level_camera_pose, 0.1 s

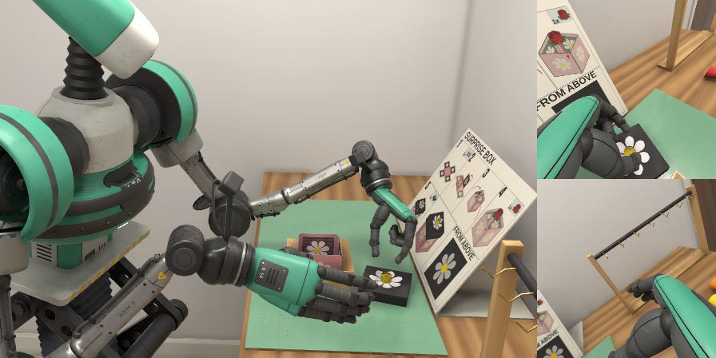R 101 421 688, 68 40 61, 67 -2 -74, 96, tips 15 -12 123, 21 106 124, 4 106 125, -13 107 122, -28 104 102. L 250 562 993, -25 87 -43, -86 0 51, 19, tips 15 -23 124, 15 -70 126, 6 -44 74, -10 -40 66, -22 -39 60. Camera 654, 0 37 93, 100 -1 0
R525605422568540561567498426096t500500500i500500500m500500500r500500500l500500500 L562641498475587457414500551019t500500500i500500500m500500500r500500500l500500500

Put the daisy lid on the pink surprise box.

L563641498475586456413499549019t500500501r501500500l501500499
